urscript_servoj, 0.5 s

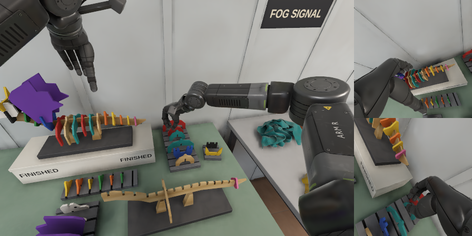R joints 104 54 -114 91 81 -39 25, 584 -275 971, 5 2 -100, 95 32 5, 13, tips 15 33 124, 24 61 125, 7 61 125, -10 40 66, -22 39 59. L joints 106 3 -64 66 59 -102 55, 560 -30 1242, 0 0 -100, -100 0 0, 96, tips 15 12 123, 21 -106 124, 4 -106 125, -13 -107 122, -28 -104 102. Torso joints 312. Base. Head -27 35. Camera 85 -43 1419, 71 -37 -59, -46 -89 1
servoj([1.8182, 0.9339, -1.9863, 1.5799, 1.4189, -0.6723, 0.4360]) # right
rq_move(221) # right
set_thumb([0.015, 0.033, 0.124]) # right
set_index([0.024, 0.061, 0.125]) # right
set_middle([0.007, 0.061, 0.125]) # right
set_ring([-0.010, 0.040, 0.066]) # right
set_little([-0.022, 0.039, 0.059]) # right
servoj([1.8556, 0.0459, -1.1130, 1.1436, 1.0225, -1.7721, 0.9514]) # left
rq_move(0) # left
set_thumb([0.015, 0.012, 0.123]) # left
set_index([0.021, -0.106, 0.124]) # left
set_middle([0.004, -0.106, 0.125]) # left
set_ring([-0.013, -0.107, 0.122]) # left
set_little([-0.028, -0.104, 0.102]) # left
set_torso([0.312])
set_base([0.000, 0.000, 0.0000])
set_head([-0.4743, 0.6086])

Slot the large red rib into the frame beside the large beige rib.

servoj([1.7215, 0.7229, -1.9624, 1.1388, 1.3782, -0.7199, 0.6391]) # right
set_middle([0.007, 0.060, 0.125]) # right
set_little([-0.021, 0.039, 0.059]) # right
servoj([1.8563, 0.0461, -1.1125, 1.1444, 1.0231, -1.7732, 0.9517]) # left
set_base([0.000, 0.000, -0.0001])
